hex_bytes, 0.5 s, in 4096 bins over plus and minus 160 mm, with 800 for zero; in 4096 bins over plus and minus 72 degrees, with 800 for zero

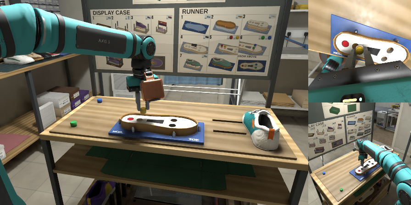R -46 323 772, 0 100 0, 96 0 30, 23. Camera 423, 0 37 93, 100 1 0

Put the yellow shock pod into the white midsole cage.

7FC7C9842800800800DC1
